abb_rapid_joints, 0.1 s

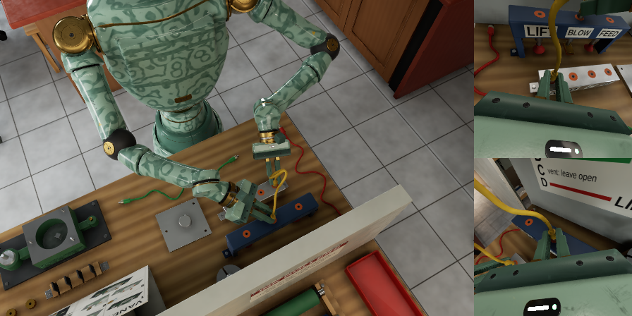R joints 61 1 -53 63 63 -47 2, 645 112 124, 53 69 -50, 80 -61 1, 12. L joints 51 51 -76 119 20 -68 92, 523 180 60, 82 -17 -55, -20 -98 -1, 12. Torso joints 347. Base. Camera 961 -78 1185, -44 14 -89, 34 94 -2
T_ROB_R: MoveAbsJ [60.8,0.8,-53.0,63.4,62.7,-47.2,2.0], vmax, fine, tool0;
T_ROB_R: g_MoveTo 12.4;
T_ROB_L: MoveAbsJ [51.2,51.2,-75.6,119.3,20.2,-67.7,91.9], vmax, fine, tool0;
T_ROB_L: g_MoveTo 12.0;
Set_torso [346.9];
Set_base [0.0,0.0,0.0];

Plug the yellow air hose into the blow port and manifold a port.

T_ROB_R: MoveAbsJ [61.4,0.6,-53.2,63.1,63.3,-49.4,3.3], vmax, fine, tool0;
T_ROB_R: g_MoveTo 0.0;
T_ROB_L: MoveAbsJ [51.9,51.3,-75.9,119.6,22.2,-68.1,91.7], vmax, fine, tool0;
T_ROB_L: g_MoveTo 0.0;
Set_torso [346.0];
